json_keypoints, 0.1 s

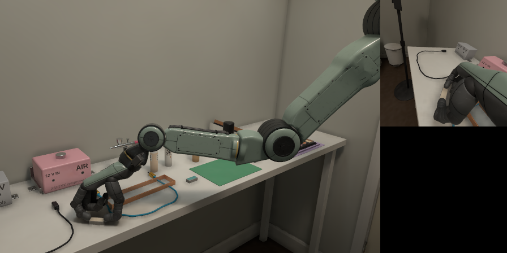R 612 523 786, -16 31 -94, 86 51 2, 19, tips 22 28 128, 23 80 130, 8 52 89, -13 48 80. Base. Camera 14 966 1280, 55 -78 -31, -81 -58 3
{"arm": {"points": [631.3, 486.5, 898.4, 595.3, 513.3, 785.4, 628.8, 533.1, 786.1], "thumb": [22.1, 28.4, 128.4], "index": [22.9, 80.5, 130.4], "middle": [8.1, 52.2, 89.4], "ring": [-13.3, 48.3, 79.8]}, "base": [0.0, 0.0, 0.000]}

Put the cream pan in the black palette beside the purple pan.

{"arm": {"points": [631.2, 486.5, 898.3, 602.1, 517.3, 785.5, 622.0, 529.1, 785.9], "thumb": [23.1, 34.4, 127.4], "index": [23.9, 74.5, 128.4], "middle": [8.1, 52.2, 85.5], "ring": [-13.3, 48.3, 75.9]}, "base": [-0.2, 0.0, 0.000]}
